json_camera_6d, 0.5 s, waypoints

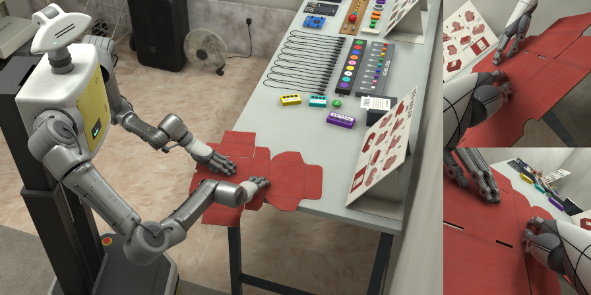R 90 204 1934, 12 65 75, 50 -69 52, 37, tips 31 107 96, 29 155 104, 5 167 109, -19 156 105. L -57 100 2057, 16 77 61, -92 -11 38, 37, tips 31 -107 97, 29 -155 105, 10 -166 108, -19 -156 105. Base. Camera 2240, -4 -74 -67
{"right": {"position": [0.090, 0.204, 1.934], "rotation": [-0.860, -0.309, 0.407, 0.497, -0.691, 0.525], "gripper": 0.037, "thumb": [0.031, 0.107, 0.096], "index": [0.029, 0.155, 0.104], "middle": [0.005, 0.167, 0.109], "ring": [-0.019, 0.156, 0.105]}, "left": {"position": [-0.057, 0.100, 2.057], "rotation": [-0.360, 0.624, -0.694, -0.919, -0.108, 0.379], "gripper": 0.037, "thumb": [0.031, -0.107, 0.097], "index": [0.029, -0.155, 0.105], "middle": [0.010, -0.166, 0.108], "ring": [-0.019, -0.156, 0.105]}, "base": [0.000, 0.000, 0.000]}

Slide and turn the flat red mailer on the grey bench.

{"right": {"position": [0.087, 0.182, 1.907], "rotation": [-0.859, -0.312, 0.407, 0.505, -0.654, 0.564], "gripper": 0.038, "thumb": [0.029, 0.101, 0.105], "index": [0.029, 0.154, 0.104], "middle": [0.007, 0.151, 0.125], "ring": [-0.019, 0.156, 0.105]}, "left": {"position": [-0.059, 0.107, 2.063], "rotation": [-0.373, 0.630, -0.681, -0.919, -0.152, 0.364], "gripper": 0.057, "thumb": [0.026, -0.086, 0.118], "index": [0.029, -0.154, 0.105], "middle": [0.008, -0.161, 0.115], "ring": [-0.019, -0.156, 0.105]}, "base": [0.000, 0.000, 0.000]}
